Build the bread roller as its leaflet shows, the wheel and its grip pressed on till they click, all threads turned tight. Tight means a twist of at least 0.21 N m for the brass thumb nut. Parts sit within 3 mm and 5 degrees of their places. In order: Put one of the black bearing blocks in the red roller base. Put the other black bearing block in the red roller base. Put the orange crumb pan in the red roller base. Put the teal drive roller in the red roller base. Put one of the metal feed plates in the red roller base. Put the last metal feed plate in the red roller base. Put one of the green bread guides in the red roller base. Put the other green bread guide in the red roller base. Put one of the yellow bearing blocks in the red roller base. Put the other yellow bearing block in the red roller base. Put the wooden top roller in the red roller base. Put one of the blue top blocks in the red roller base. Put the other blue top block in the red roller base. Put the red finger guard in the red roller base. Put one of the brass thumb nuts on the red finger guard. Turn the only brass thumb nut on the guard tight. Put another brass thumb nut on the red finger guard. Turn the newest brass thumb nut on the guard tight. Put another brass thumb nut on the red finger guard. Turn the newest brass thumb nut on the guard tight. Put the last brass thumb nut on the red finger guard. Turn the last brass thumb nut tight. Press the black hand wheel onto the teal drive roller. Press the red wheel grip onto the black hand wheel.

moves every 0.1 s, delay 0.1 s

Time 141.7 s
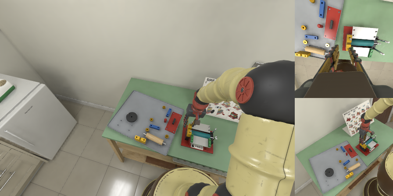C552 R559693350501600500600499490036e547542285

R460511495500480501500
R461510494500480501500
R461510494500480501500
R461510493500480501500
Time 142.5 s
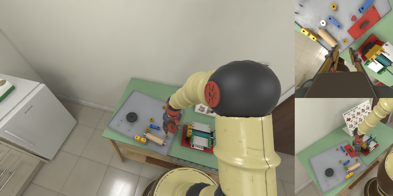C552 R527703346501600500590499544036e535546290

R461511495500480502500
R461511494500480501500
R461511494500480501500
R461511494500480501500
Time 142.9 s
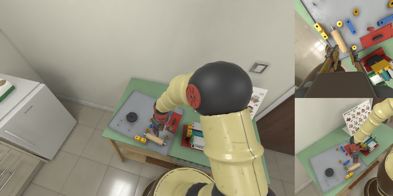C552 R511708345501600500574499567036e527548293

R461511495500480502500
R461510495500480502500
R462511495500480501500
R462511495500479501500
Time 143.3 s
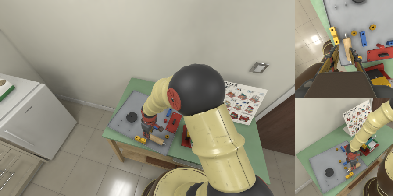C552 R495712343501600500553499585036e518552296

R464513494500481501500
R474518496500487501500
R486522497500493501500
R496520498
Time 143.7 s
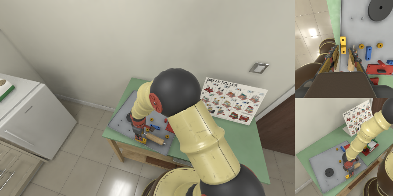C552 R485720342501600500536500593036e510558299

R500512499500499502500
R502504499
R502500499
hold
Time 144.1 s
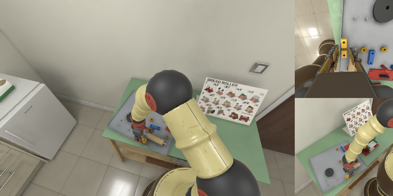C552 R484723342500600500535500594036e509560301

hold
R501504499501501500500
R502509499501502499500
R502514499
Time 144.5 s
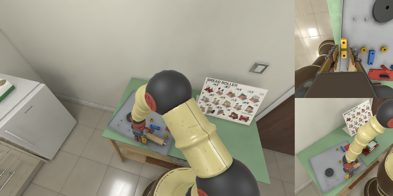C552 R484725342500600501536499593036e508562302

R501514499500501500464
R501512499
R501508499
R502504499
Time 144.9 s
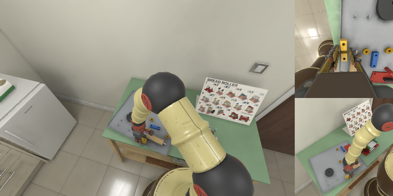C552 R485731342500600500537500593029e507565305

R501500499
hold
hold
hold
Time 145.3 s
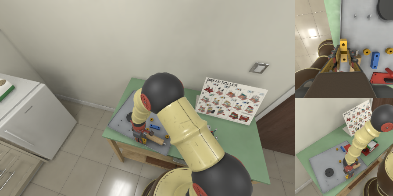C552 R484731342500600500537499593021e506566305

hold
hold
hold
R502498499
hold
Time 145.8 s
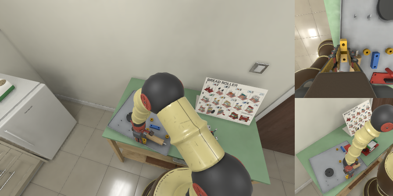C552 R484731342500600500537499593021e506566305

R502497499
hold
hold
hold
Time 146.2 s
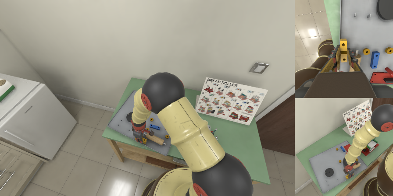C552 R485731342500600500537499593021e507566305

R501491499
R501481499
R504467499500501500500
R510459499500503500500
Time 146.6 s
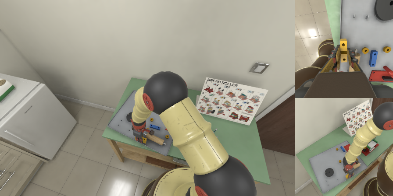C552 R485725341500600501537499593021e509561301

R525458499500509500500
R540463499500515500500
R549468500499518500500
R551470500499519499500
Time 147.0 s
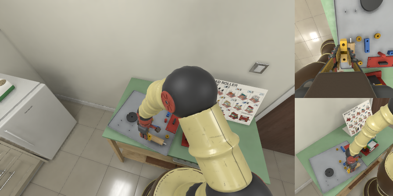C552 R498710342499600501552500585021e521550293

R551471499499519499500
R551472499500519499500
R553473499500519499500
R555476498500519498500
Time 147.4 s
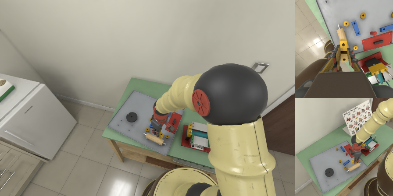C552 R518699341499600500572501569021e533543284

R556478499500520498500
R556481500500520499500
R557484500499519499500
R558486499499519499500
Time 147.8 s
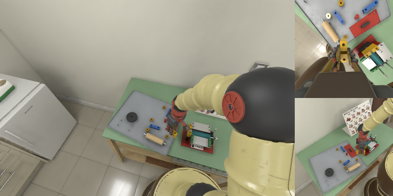C552 R540692341499600500588501547021e541539277

R558489499500519498500
R558490499500519498500
R559491499500519498500
R559491500500519499500
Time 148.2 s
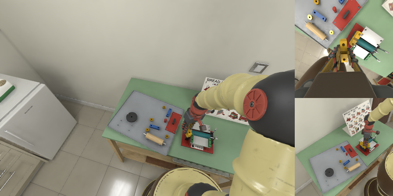C552 R562688341499600501597501523021e548538275

R559491499500519499500
R559491500499519499500
R559491500499520498500
R558492499499519498500
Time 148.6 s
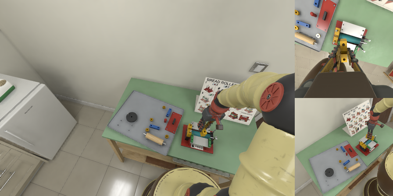C552 R585685341499600500600501497021e555539277

R557492499500519499500
R553494499500517499500
R537505499500512499500
R519516499500507498500
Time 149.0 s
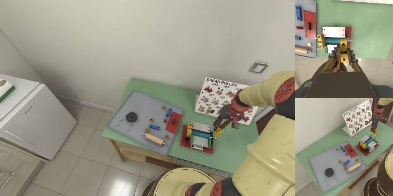C552 R605684340499600500597501475021e563541279

R505518500
R500511500
R499504499
hold
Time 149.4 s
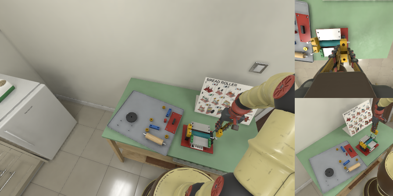C552 R607690340500600500596500473021e565543282

hold
hold
hold
hold
R498498499
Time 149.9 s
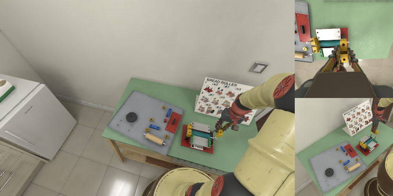C552 R607690340500600500596500472021e565543282

R497498499
R497498498
hold
hold
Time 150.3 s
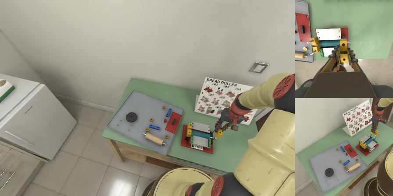C552 R606690340500600500596500472021e565543282

hold
R499501499
R499504499
R499506499
R499505499
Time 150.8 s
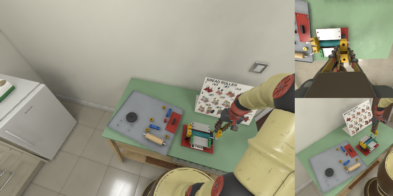C552 R606691340500600500596500472021e566544283

R499504499
R499505499
R499512499
R499519498
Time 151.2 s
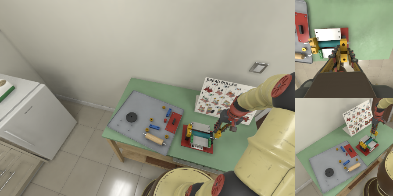C552 R606694340500600500596500472021e567545285

R499515498
R499505499
hold
hold
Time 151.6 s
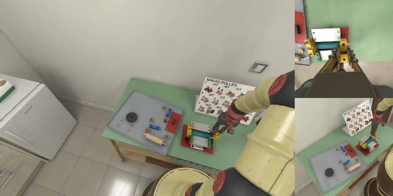C552 R606700340500600500596500472021e568547287

hold
R499505499
R499513499
R499522499
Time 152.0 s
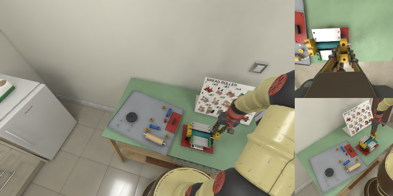C552 R606701340500600500596500472021e570548289

R499526499500500500500
R499523499
R499517499500500500510
R499510499
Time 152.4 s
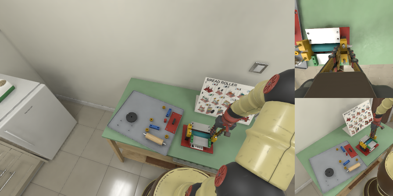C552 R606711340500600500596500472021e573554294

R499507499
hold
hold
hold
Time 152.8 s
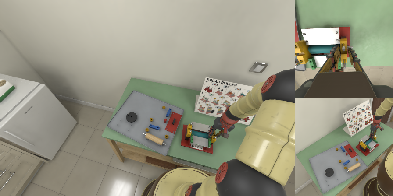C552 R606714340500600500596500472031e574555296

hold
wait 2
R499490498
R499479498
R500464499
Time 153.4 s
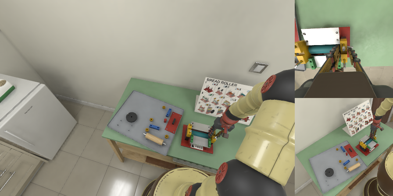C552 R606712340500600500596500472031e573553293

R498455500
R492452508499501500500
R483458516
R472477528497502501500
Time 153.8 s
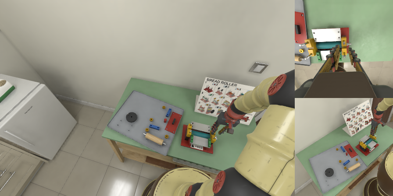C552 R604695342500600500596500472031e565545287

R464494537496503502500
R460506542495503502500
R460507543496503502500
R460506541496503502500
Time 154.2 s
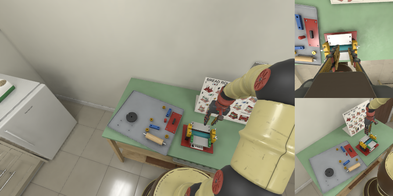C552 R591693357499600494595499468031e562548297

R459506539497504502500
R460507539497504502500
R460510540497504502500
R461514541497503502500
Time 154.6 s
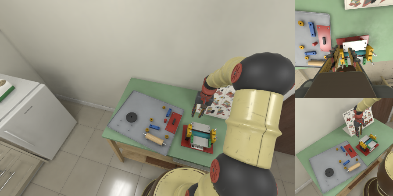C552 R576696373496599489593499464031e557555310

R461519540497503502500
R463523538497503503500
R464526536497504503500
R466529535497504502500
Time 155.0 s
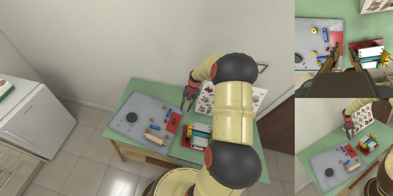C552 R561704389493598483592499460031e553567325

R467532533497503502500
R468534531498503502500
R471534529498503502500
R481531519
